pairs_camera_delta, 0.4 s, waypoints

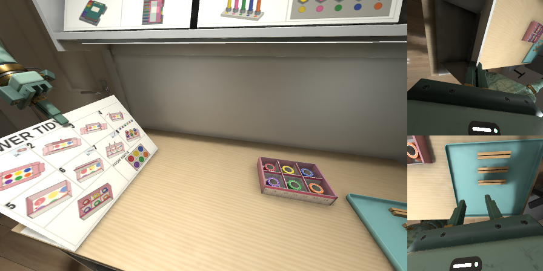R 545 149 252, 0 82 57, 100 2 -3, 44. L -417 -42 397, 49 78 40, 84 -31 -44, 3. Base. Camera 1236, 0 -83 -55

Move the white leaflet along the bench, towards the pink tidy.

R: position x=+3 y=+1 z=-3 rotation rx=-0.5 ry=-0.1 rz=-0.2 | L: position x=+12 y=-27 z=-23 rotation rx=+0.2 ry=+0.2 rz=+0.1 grip=-2 | base forward=+0 left=+0 turn_left=+0.0
